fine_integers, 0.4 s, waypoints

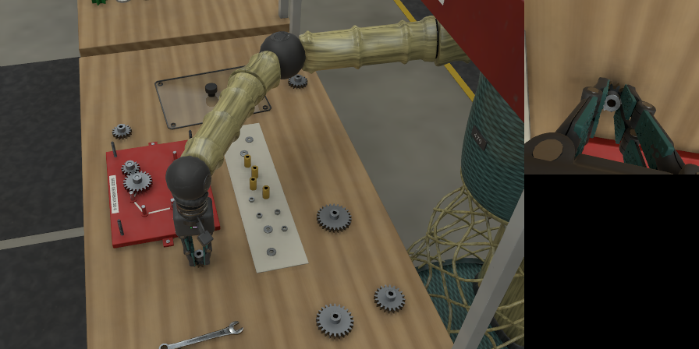R 858 53 33, -1 1 -100, 100 -9 -1, 19. Base. Camera 904 879 1090, -16 -69 -71, -98 22 0
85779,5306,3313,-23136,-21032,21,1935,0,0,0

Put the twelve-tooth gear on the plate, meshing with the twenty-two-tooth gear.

85849,5217,4281,-23135,-21029,24,1156,21,-1,1
